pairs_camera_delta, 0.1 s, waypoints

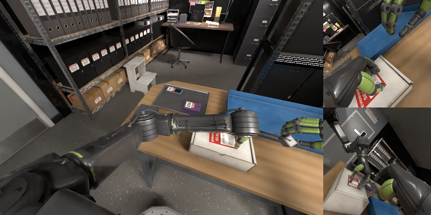R 438 101 426, -59 19 79, -56 -79 -23, 22, tips 15 28 124, 21 65 125, 4 65 125, -12 66 121, -27 68 109. L 319 138 510, 13 76 64, -58 57 -57, 35, tips 15 -22 124, 22 -71 126, 4 -72 125, -12 -72 121, -27 -75 109. Base. Head 20 43. Camera 547, 0 -73 -68

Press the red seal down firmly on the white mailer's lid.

R: position x=-1 y=+0 z=+0 grip=+1 thumb thumb_x=+1 thumb_y=+0 thumb_z=+0 index index_x=+0 index_y=+0 index_z=+0 ring ring_x=+0 ring_y=+0 ring_z=+0 little little_x=+0 little_y=+0 little_z=+0 | L: position x=-1 y=+7 z=+6 rotation rx=+0.4 ry=+0.0 rz=-0.4 grip=+1 thumb thumb_x=+0 thumb_y=+0 thumb_z=+0 index index_x=-1 index_y=+0 index_z=+0 middle middle_x=+0 middle_y=+0 middle_z=+1 ring ring_x=+0 ring_y=+0 ring_z=+0 little little_x=+0 little_y=-1 little_z=+0 | base forward=+0 left=+0 turn_left=+0.0 | head pan=-0.8 tilt=-0.1
